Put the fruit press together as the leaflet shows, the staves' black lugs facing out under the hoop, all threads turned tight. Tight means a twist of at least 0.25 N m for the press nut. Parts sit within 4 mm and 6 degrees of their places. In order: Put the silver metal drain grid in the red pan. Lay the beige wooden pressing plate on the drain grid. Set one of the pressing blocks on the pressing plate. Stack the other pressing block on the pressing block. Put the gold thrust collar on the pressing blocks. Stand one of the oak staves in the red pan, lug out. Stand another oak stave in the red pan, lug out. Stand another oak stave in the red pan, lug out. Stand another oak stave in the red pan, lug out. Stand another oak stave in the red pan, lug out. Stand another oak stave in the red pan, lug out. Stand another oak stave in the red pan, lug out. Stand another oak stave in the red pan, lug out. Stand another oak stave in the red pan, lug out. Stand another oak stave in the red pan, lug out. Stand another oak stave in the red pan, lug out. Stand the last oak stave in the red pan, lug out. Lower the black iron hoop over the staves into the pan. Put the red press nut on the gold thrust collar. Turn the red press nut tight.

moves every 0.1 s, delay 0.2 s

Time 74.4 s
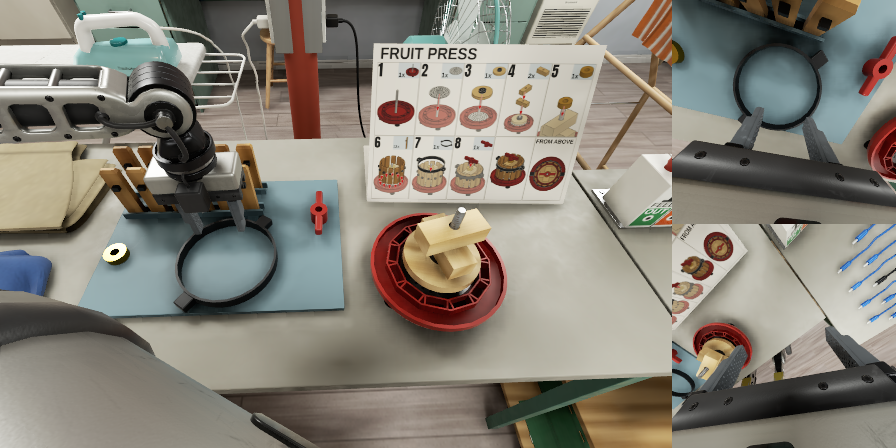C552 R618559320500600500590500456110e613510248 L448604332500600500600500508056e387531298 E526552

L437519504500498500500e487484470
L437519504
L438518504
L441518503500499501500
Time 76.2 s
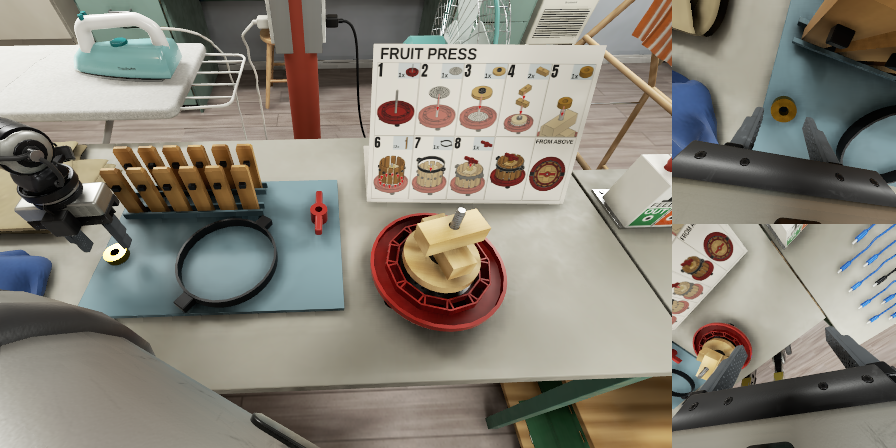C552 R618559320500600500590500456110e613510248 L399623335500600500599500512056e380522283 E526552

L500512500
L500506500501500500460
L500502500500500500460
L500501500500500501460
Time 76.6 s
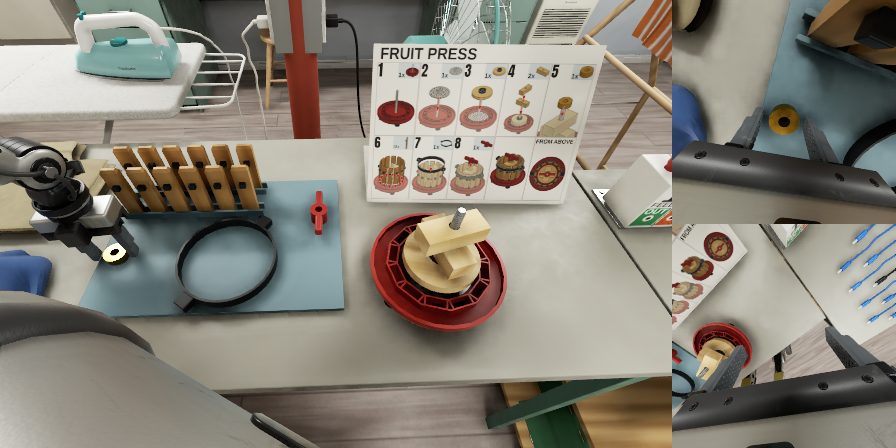C552 R618559320500600500590500456110e613510248 L399628335501600500599499512051e381524286 E526552

L500500500500500500490
L501498500500500500490
L503489500500500500490
L510478500
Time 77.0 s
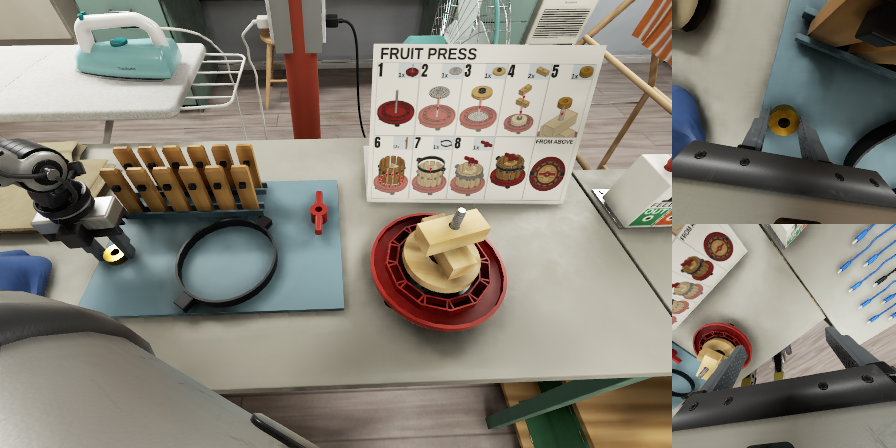C552 R618559320500600500590500456110e613510248 L399628335500600500599500512039e381524286 E526552

L529475498
L548477497500501500500
L559480497500502500500
L561480496
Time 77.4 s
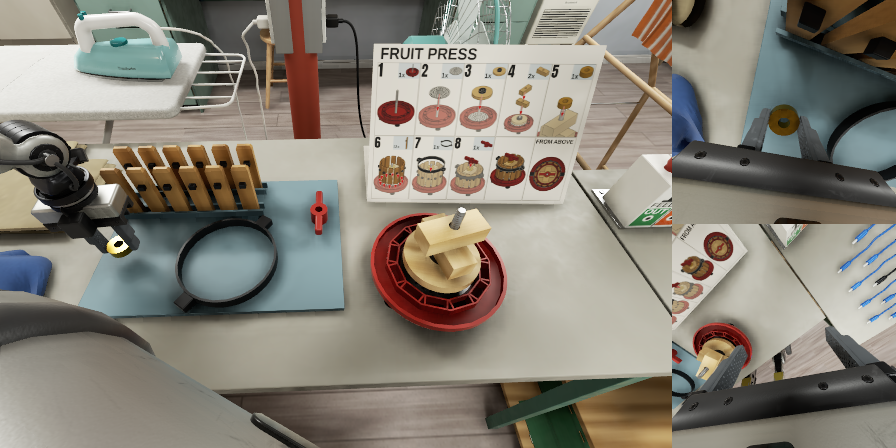C552 R619559320500600500590500456110e613510248 L411619334500600500599500511039e381522284 E526552

L560480496500501500500
L560480496
L561480496500501500500
L561480496
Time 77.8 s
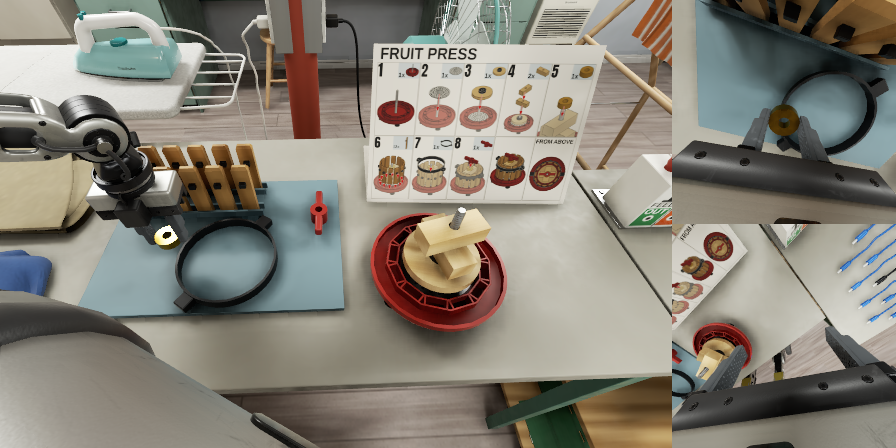C552 R618559320500600500590500456110e613510248 L436610333500600501600500510039e384527292 E526552

L561480496499501499500e526519539
L560481496499502499500
L560480497
L560480496500501500500
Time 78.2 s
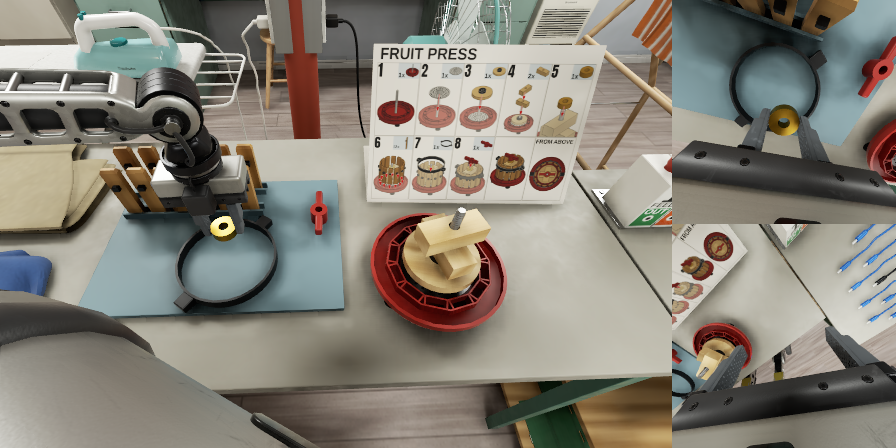C552 R618559320500600500590500456110e613510248 L463602331500600500600500507039e395535308 E526552

L561480496
L561480496500501500500e554506535
L561480496e557502530
L561480496500501499500e560499524
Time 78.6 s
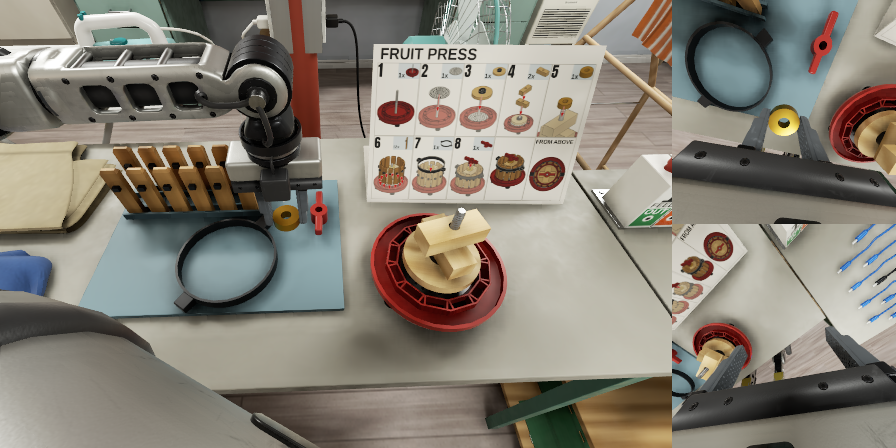C552 R618559320500600500590500456110e613510248 L488593329500600500600500506039e417541324 E526552

L561480495500502499500e561495519
L560480496
L560480496
L561480496500501499500
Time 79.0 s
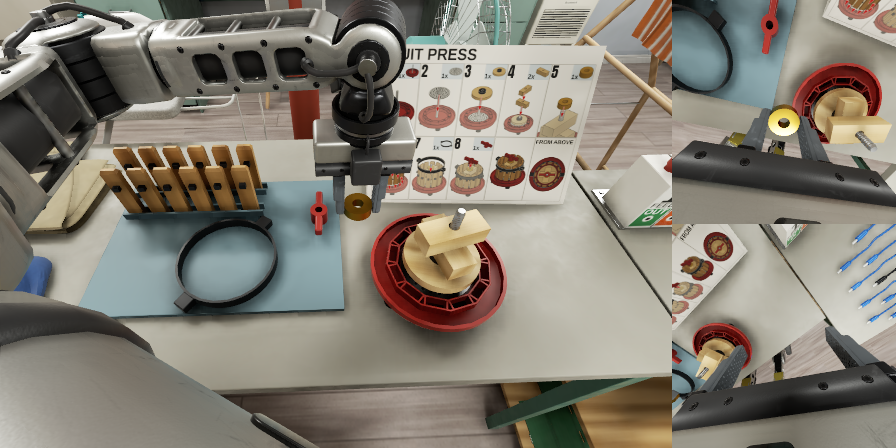C552 R618559320500600500590500456110e613510248 L514584327500600500600500504039e443539333 E526552

L559483496501502500500
L554489496
L537503497500501499500
L518515499
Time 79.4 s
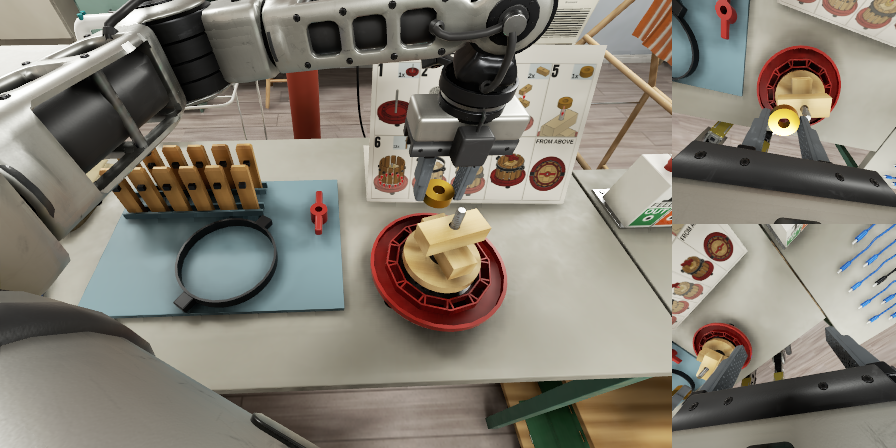C552 R618559320500600500590500456110e613510248 L539578325499600500600501503039e469534332 E526552

L505514501
L501506501
L500501500
hold
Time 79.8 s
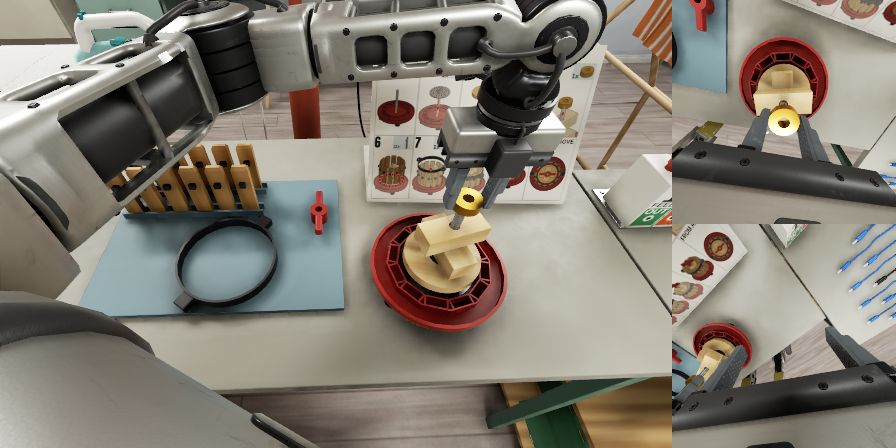C552 R618559320500600500590500456110e613510248 L544582325500600500600500502039e473536330 E526552

hold
hold
L499504500
L498509500
L499511500
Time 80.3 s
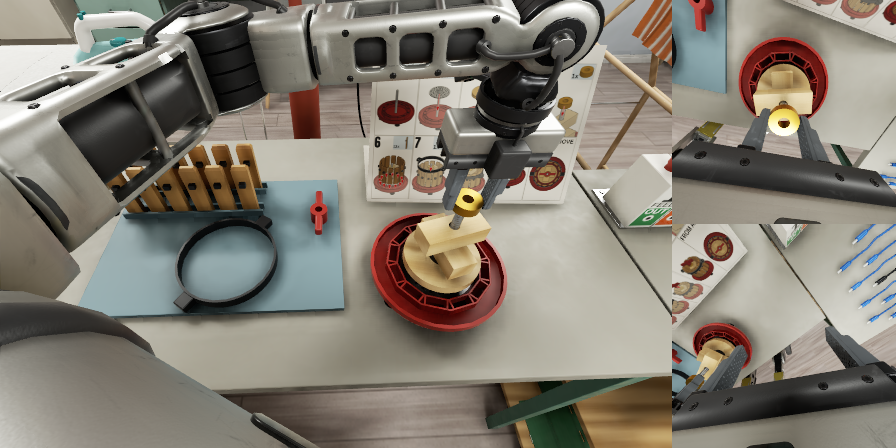C552 R618559320500600500590500456110e613510248 L544583325500600500600500502039e472537330 E526552

L500510500
L500514500
L500518500
L499516500
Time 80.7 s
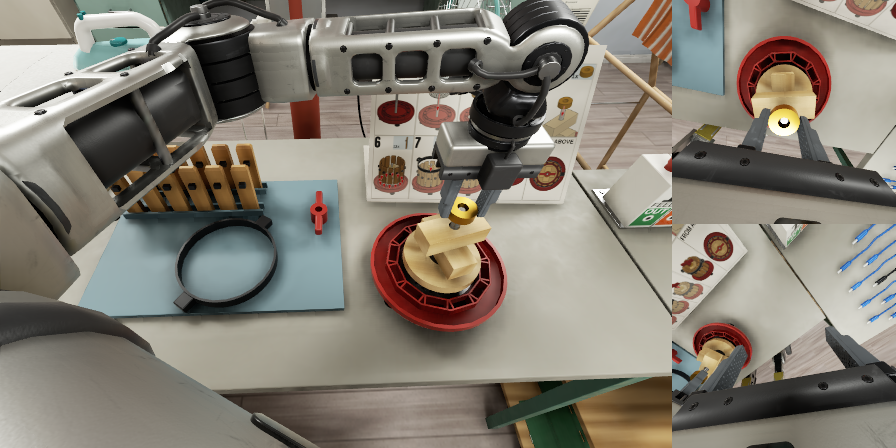C552 R618559320500600500590500456110e613510248 L544588325500600500600500502039e472539330 E526552

L500511500
L500505500
hold
hold
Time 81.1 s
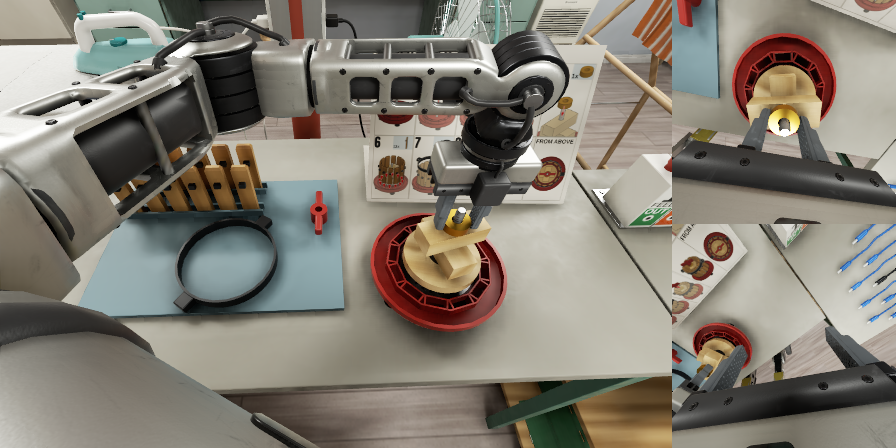C552 R618559320500600500590500456110e613510248 L544593325500600500600500502039e472542330 E526552

L500501500500500500513
hold
hold
hold
L499493500
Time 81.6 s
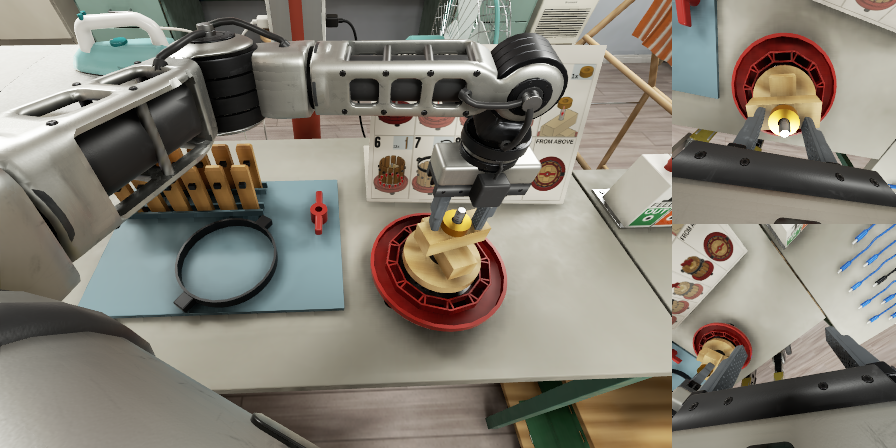C552 R618559320500600500590500456110e613510248 L544593325500600500600500502052e472542330 E526552

L499481500
L491471504500505500500
L476467510500513500500
L460476518500521500500
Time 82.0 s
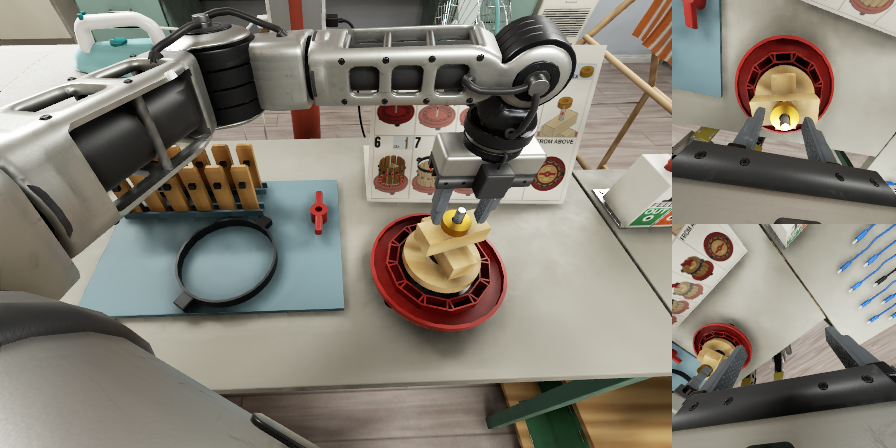C552 R618559320500600500590500456110e613510248 L542586326500600500600500499052e470539331 E526552

L449494522500526500500
L444507524500529501472
L443511524500530501500
L443511524500530500500
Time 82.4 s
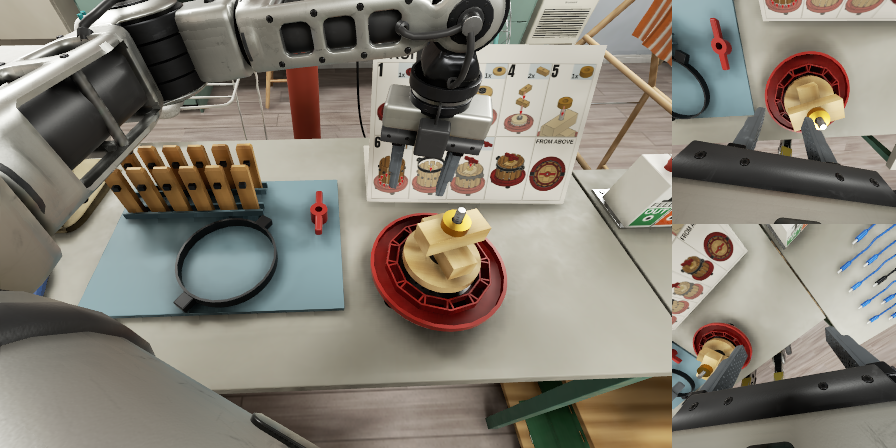C552 R618559320500600500590500456110e613510248 L522582334500600500593500464047e450536334 E526552

L443511524500530500500
L443510524500530501500
L443510524500530501500
L443511524500530500500
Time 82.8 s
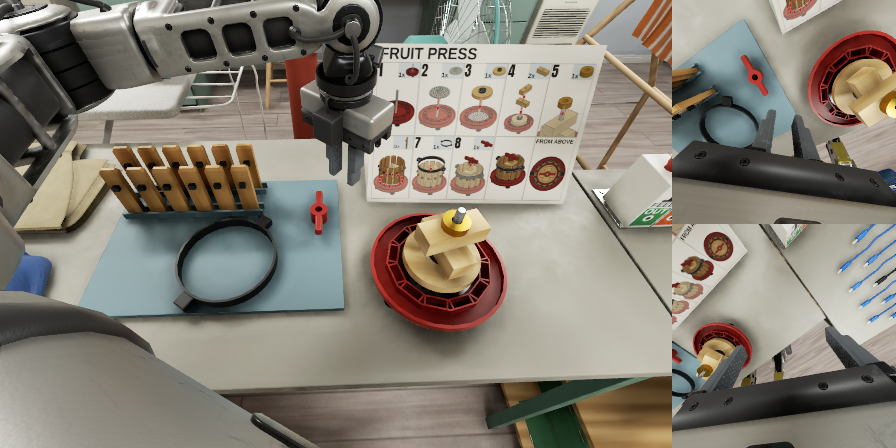C552 R619559320500600500590500456110e613510248 L498586345500600500569500428024e427537330 E526552

L443511525500530500500
L444510524500530500500
L446510523500529501500
L454508520501525501500
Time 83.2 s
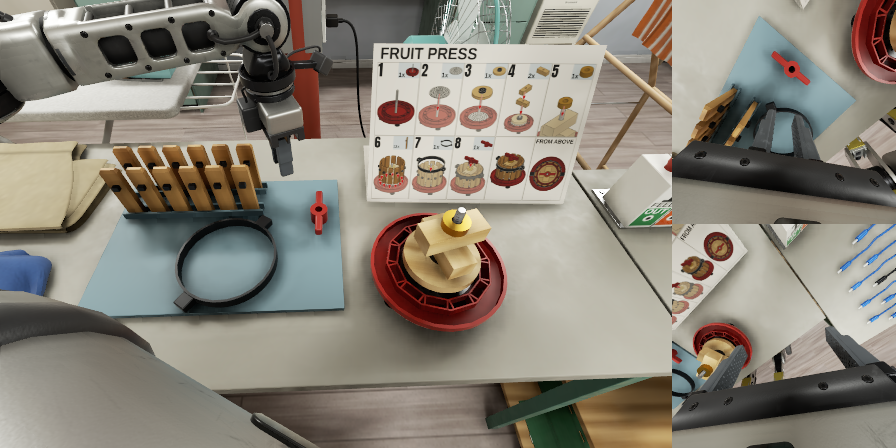C552 R619559320500600500590500456110e613510248 L473591355501600500532500405024e410536321 E526552

L467506515500518500500
L480503509500511500500
L492502504
L498501501
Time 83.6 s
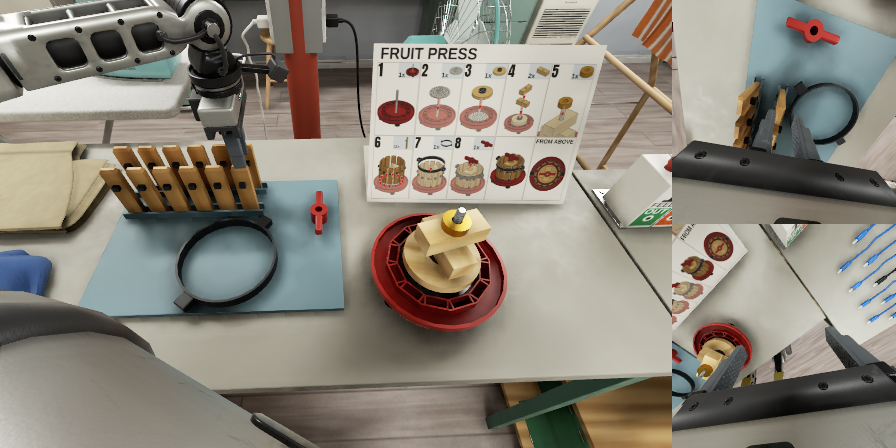C552 R619559320500600500590500456110e613510248 L458594362500600500505500400024e403535316 E526552

L500500500500501500500
hold
hold
hold
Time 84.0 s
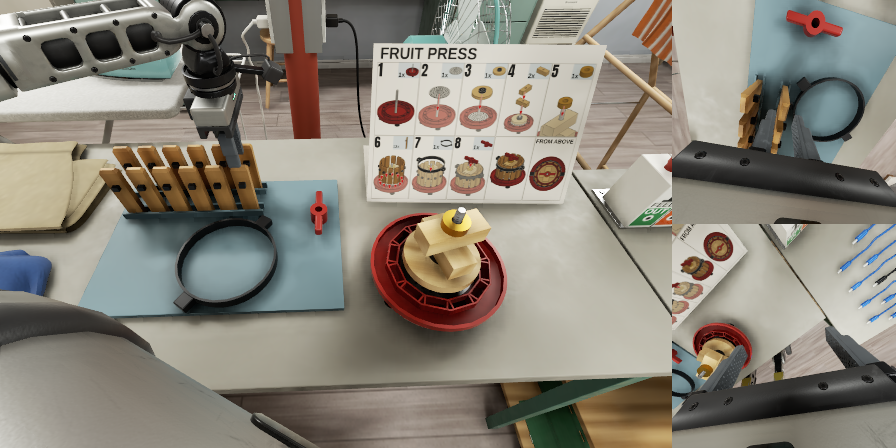C552 R619559320500600500590500456110e613510248 L457594362500600500503500400024e402535316 E526552

L500509500
L500518500
L499521500
L499519500
L500513500
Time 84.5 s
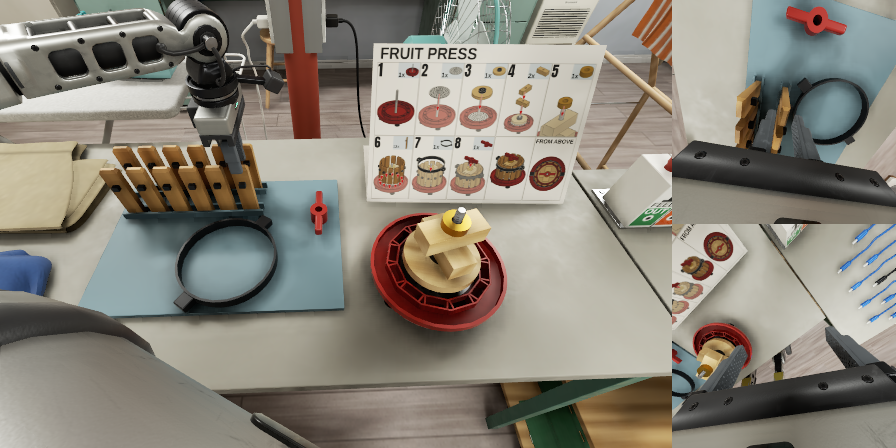C552 R618559320500600500590500456110e613510248 L457600362500600500503500400024e403537316 E526552

L500507500500500500476
hold
hold
hold
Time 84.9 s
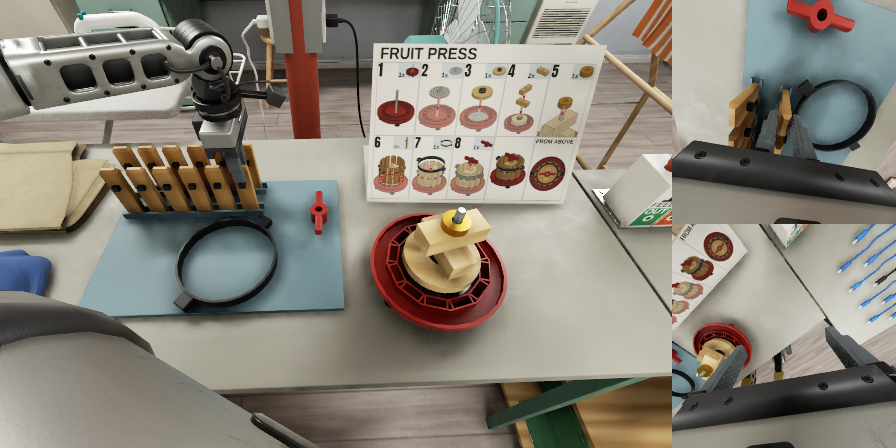C552 R618559320500600500590500456110e613510248 L457603362500600500503500400011e403538316 E526552

L500498500
L500486500
L502472500500499500500
L511459499500495500500e505487506
L524452498500489500500
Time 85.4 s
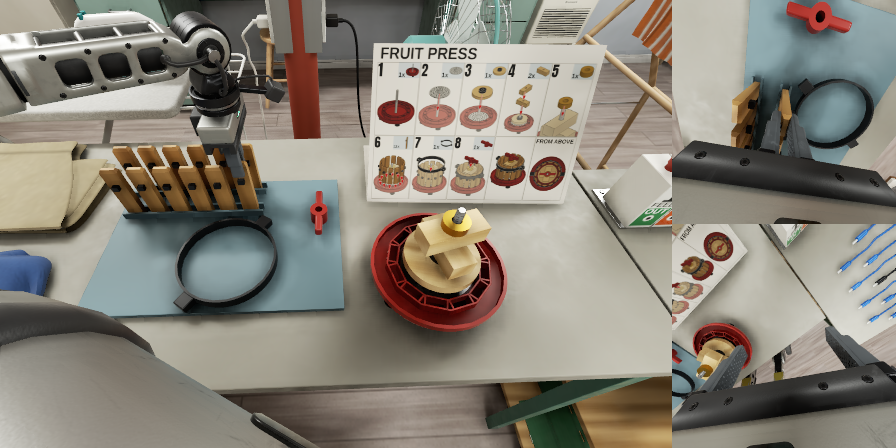C552 R618559320500600500590500456110e613510248 L457598362500600500503500400011e403536316 E526552

L541459496500481500500
L555473495500475500500
L562481495500471500500
L563483494500470500500
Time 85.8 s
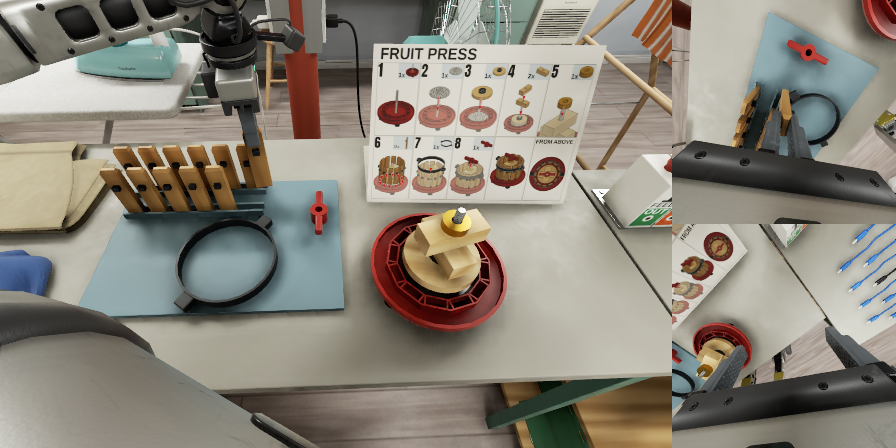C552 R619559320500600500590500456110e613510248 L473581361500600500529500404011e412533323 E526552

L563484491500470500500
L563484488500469500500
L562484486500469500500
L561484484500469500500
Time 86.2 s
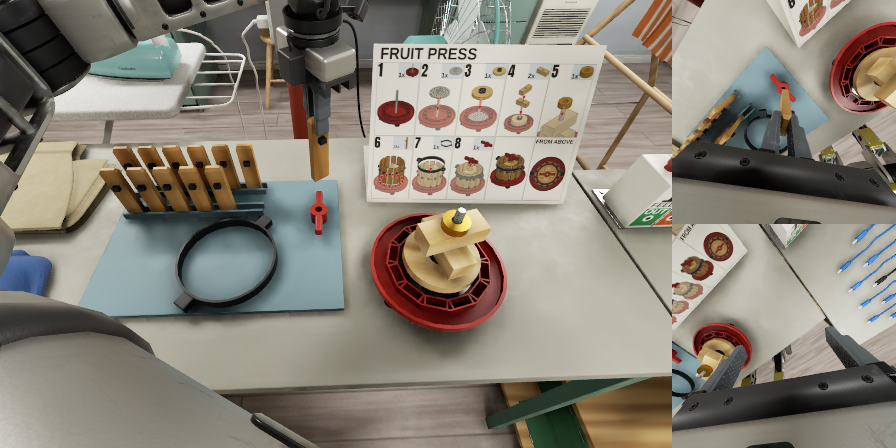C552 R618559320500600500590500456110e613510248 L501574357500600500567500426011e434532332 E526552

L561484481501469499500
L560484478501469499500
L558484476500470500500e552483494
L557485474500470500500e553476490
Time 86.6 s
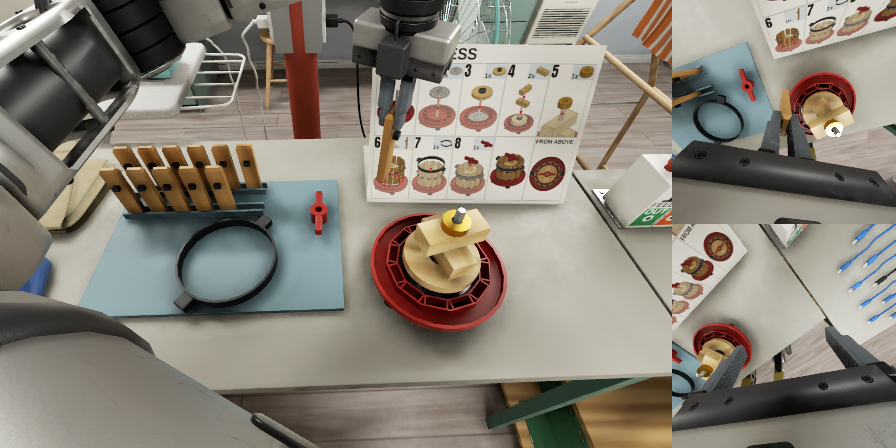C552 R618559320500600500590500456110e613510248 L527567349500600500593500463011e458528334 E526552

L557489472501469499500e551481485
L556498471500470499500
L549518474500474500500
L539536479500479500500
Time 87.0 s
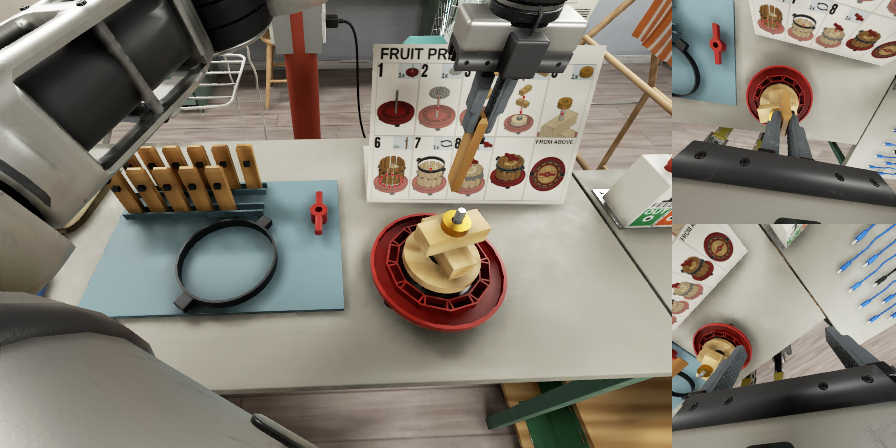C552 R619558320500600500590500456110e613510248 L551562337500600500600500507011e481520327 E526552

L523552488500487499500
L510556495500494499500
L502547499
L500533500
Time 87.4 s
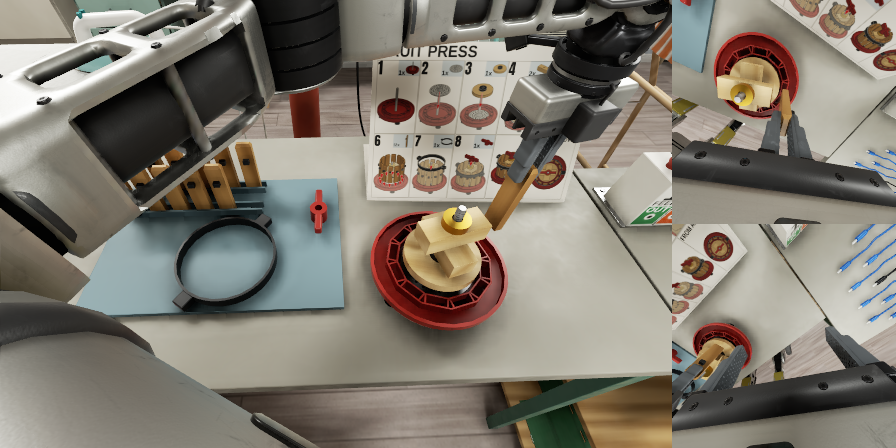C552 R618558320500600500590500456110e612510248 L562581331500600500596500528011e491529322 E526552

L499517500
L499506501
hold
L500500500
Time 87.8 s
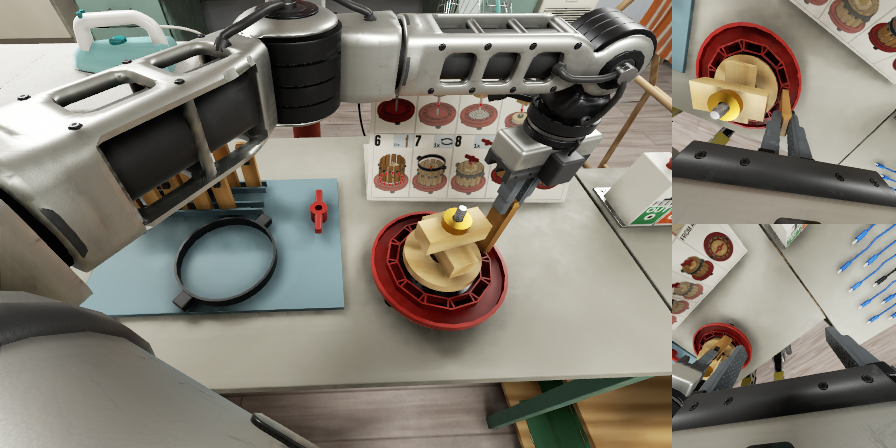C552 R618558320500600500590500456110e612510248 L562590331500600500596500528011e491534322 E526552

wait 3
L500501500
L499502499
L499504499
L499505499
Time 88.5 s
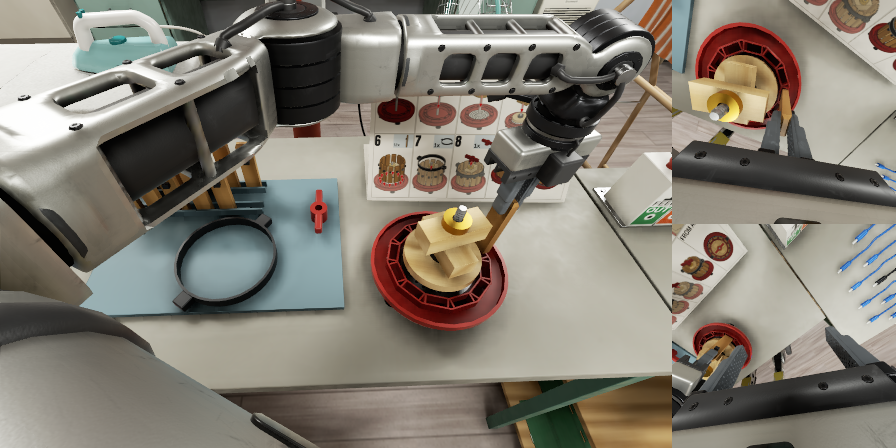C552 R618558320500600500590500456110e612510248 L562591330500600500596500528011e491534322 E526552

L500506500
L500506500
L500506500
L500505500
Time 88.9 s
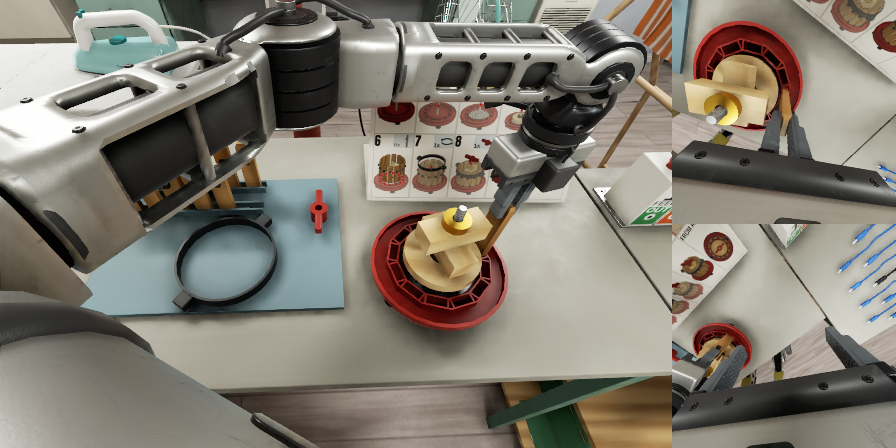C552 R618558320500600500590500456110e613510248 L562593330500600500596500528011e491535322 E526552

L500505500
L500506500
L500506500
hold
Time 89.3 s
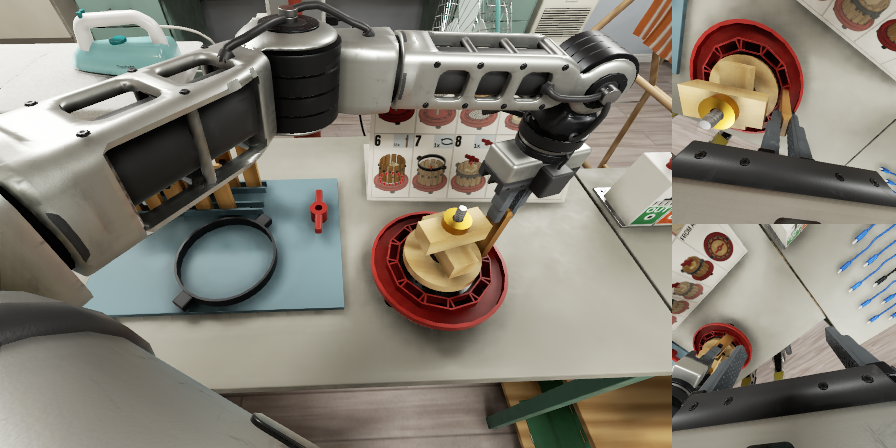C552 R618558320500600500590500456110e612510248 L562596330500600500596500528011e491537322 E526552

hold
L500500500500500500510
L500500500500500500506
hold
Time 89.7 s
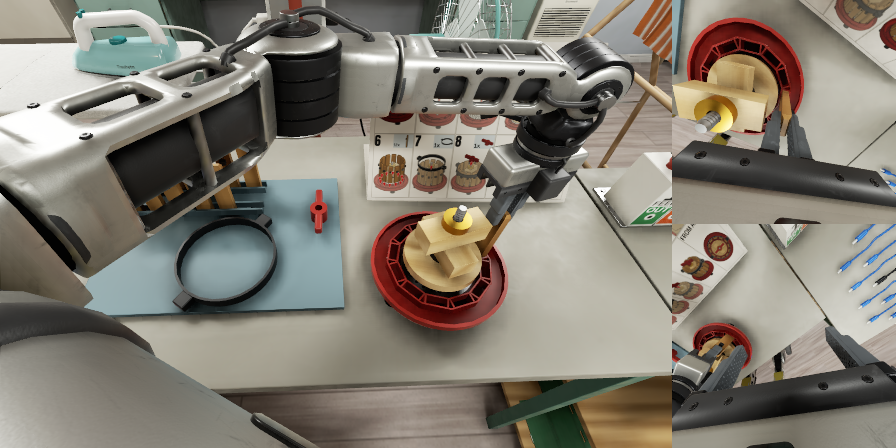C552 R618558320500600500590500456110e612510248 L562596330500600500596500528016e491537322 E526552

L499492500
L498479501500501500500
L485475507500508500500
L465480515500517500500
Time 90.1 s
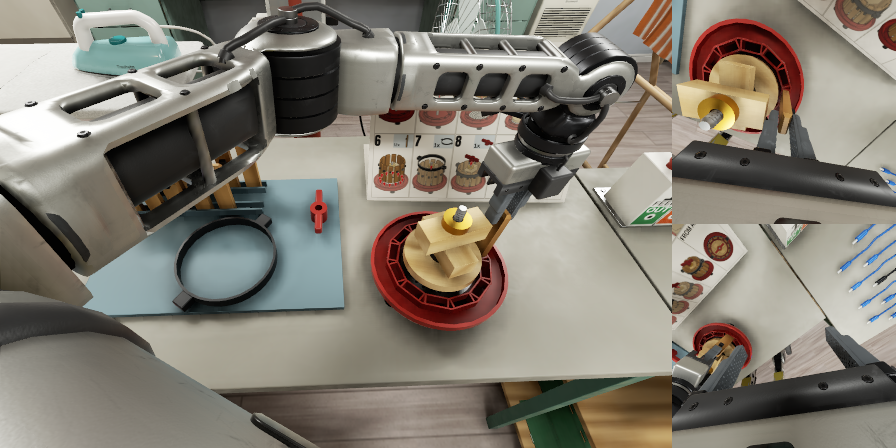C552 R618558320500600500590500456110e612510248 L562592330500600500596500528017e490535323 E526552

L449490523500524500500
L442498526500528500507
L441503525500530500500
L441504525499530501500
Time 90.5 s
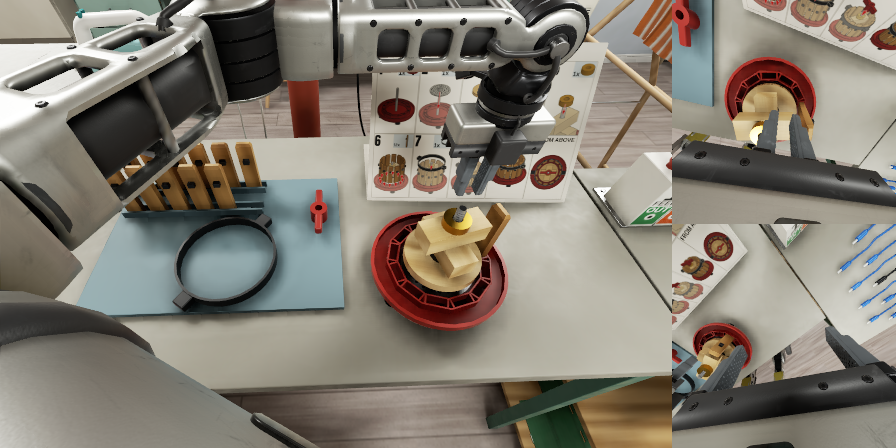C552 R618558320500600500590500456110e613510248 L543587339500600501600500495021e471532331 E526552

L441504526499530501500
L441504526500530501500
L441504526500530500500
L441504526500529500500
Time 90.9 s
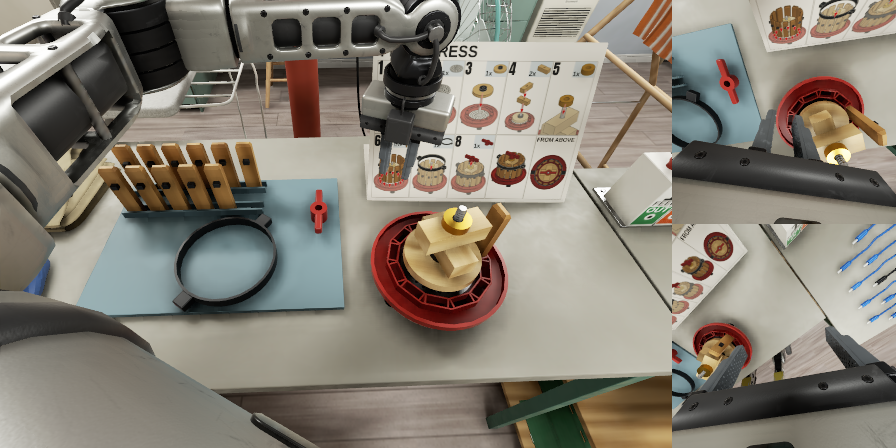C552 R618558320500600500590500456110e613510248 L517589350500600500588500453024e447533334 E526552

L441504526500529500500
L441504526500530501500
L441504526500530501500
L441504526500530500500
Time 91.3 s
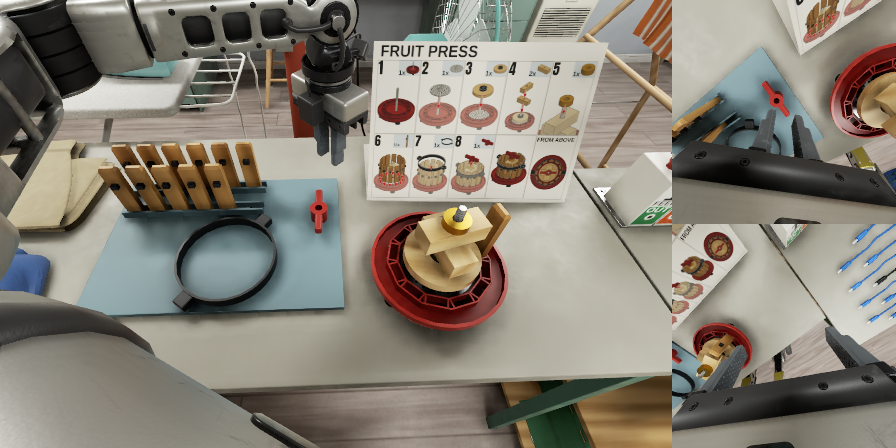C552 R619558320500600500590500456110e613510248 L492591362500600500560500420024e427533330 E526552

L442504525500530500500
L444504525500529500500
L453503521500524501500
L465502515500518501500
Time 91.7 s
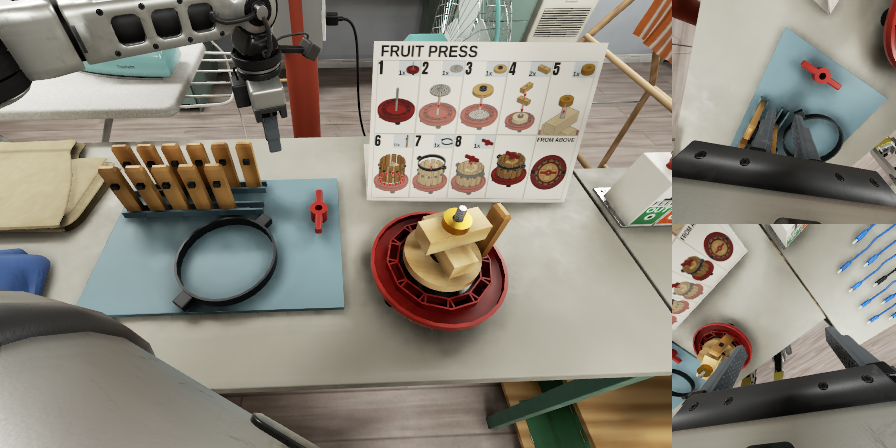C552 R619558320500600500590500456110e613510248 L467592373501600500521500402024e414533324 E526552

L480501509500511500500
L492501504
hold
L500500500501500501500
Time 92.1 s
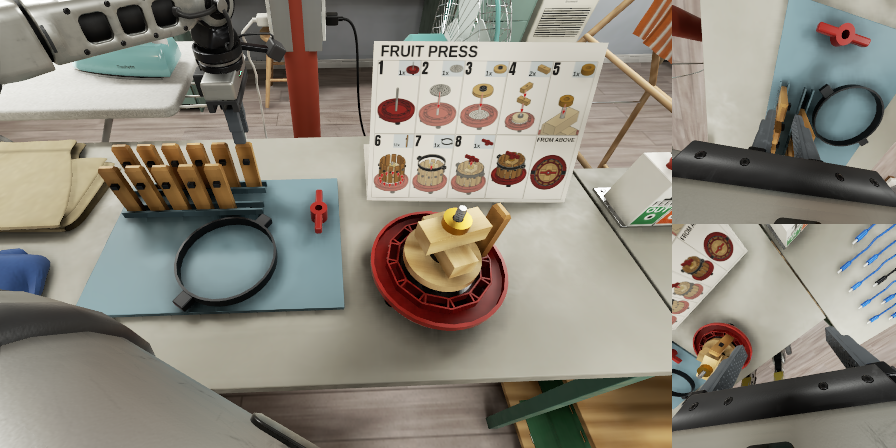C552 R619558320500600500590500456110e613510248 L457593377501600500504500400024e411533322 E526552

hold
L500500500500500500500
hold
hold
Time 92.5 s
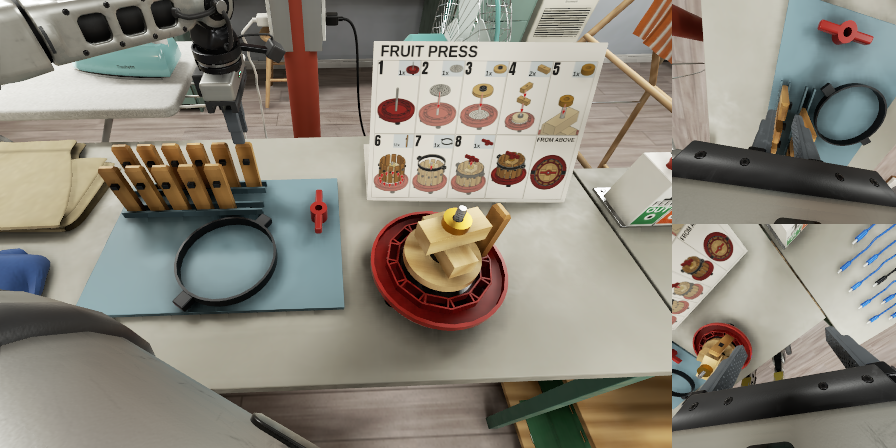C552 R619558320500600500590500456110e613510248 L457593377500600500504500400024e410533322 E526552

L500501500
L500508501
L500516501500499500500
L500520501e503503502
L500519500500499500500
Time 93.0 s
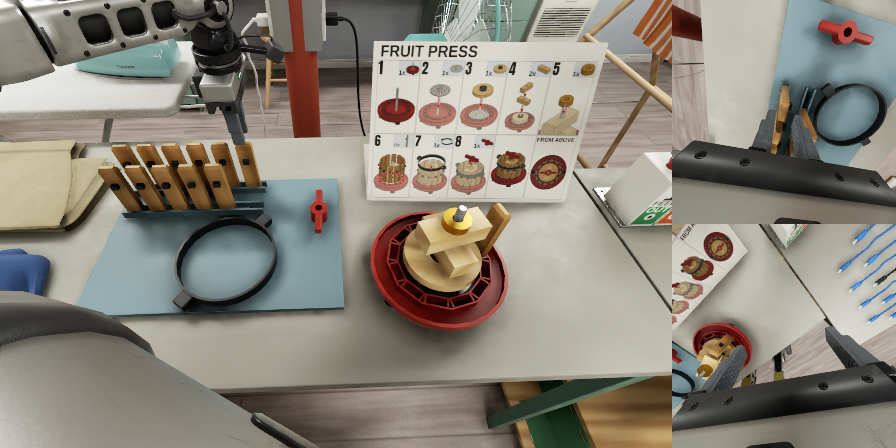C552 R618558320500600500590500456110e612510248 L457595377500600500504500400024e411534322 E526552

L500512500
L500507500500500500476
hold
hold
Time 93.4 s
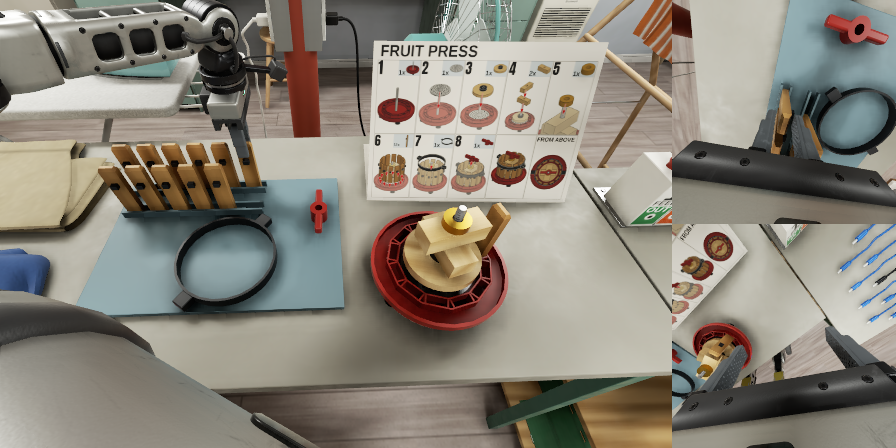C552 R618558320500600500590500456110e612510248 L457602377500600500505500400024e412535322 E526552

hold
L500498500
L500487500
L503473497500499500500
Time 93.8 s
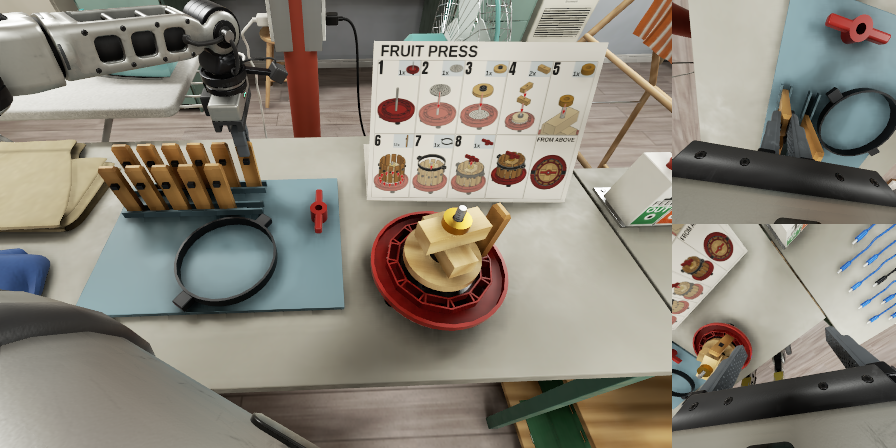C552 R618558320500600500590500456110e613510248 L457602377500600500505500400011e412535322 E526552

L518467486500493500500
L534469473500487500500
L544472465500483500500
L547474462500482500500
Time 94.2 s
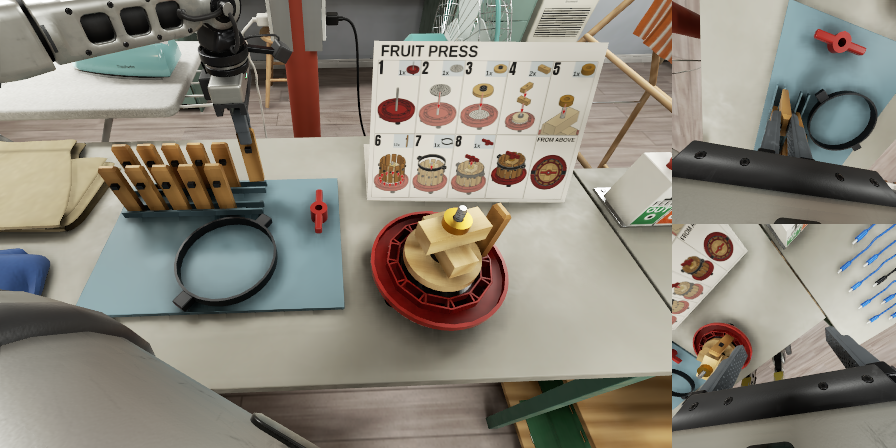C552 R619558320500600500590500456110e613510248 L464590372500600500514500401011e411531322 E526552

L549475462499481500500
L549475463499481500500e524490514
L550475464499481500500e530488514
L551475465500481500500e535486514
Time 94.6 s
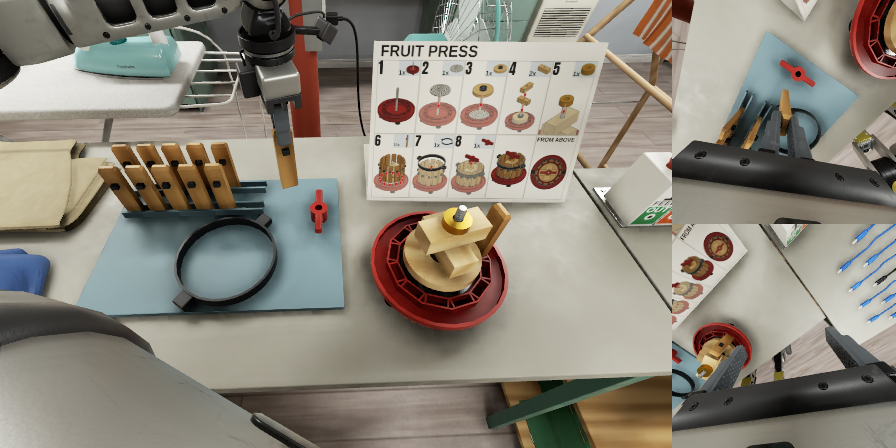C552 R618558320500600500590500456110e613510248 L485579355500600500540500409011e419528327 E526552

L553475468500481500500e542489514
L554474470500481500500e547487512
L555474472500480499500
L555475474500480499500
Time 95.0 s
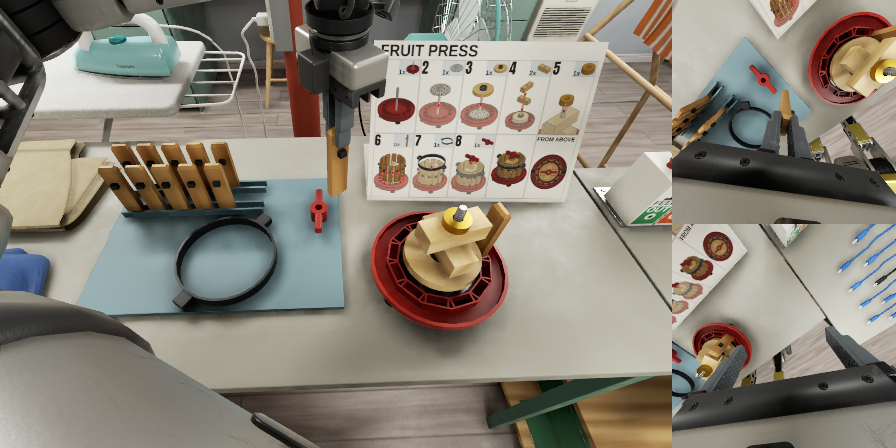C552 R618558320500600500590500456110e612510248 L507568341499600500564501423011e436523332 E526552

L556475477499481500500
L558475479500481500500
L560478480500481499500
L560484480500481499500
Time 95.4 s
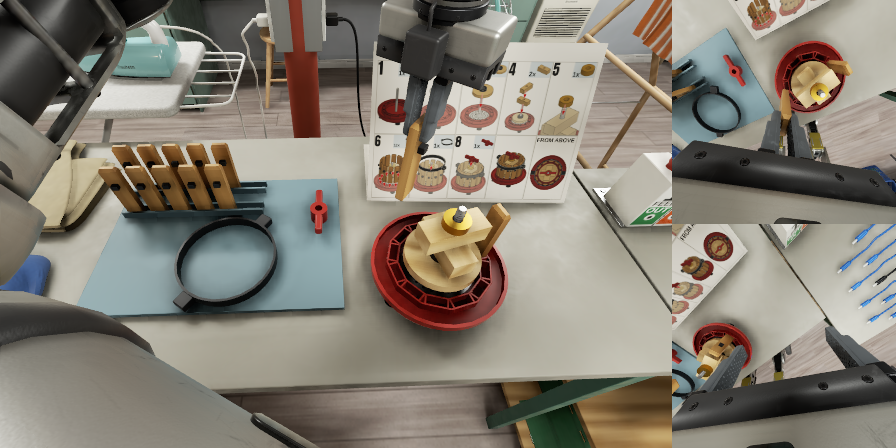C552 R618558320500600500590500456110e613510248 L531557331499600500583500445011e461516332 E526552

L559500482500482500500
L555518484501483500500
L541540488501487499500
L525556493500492499500
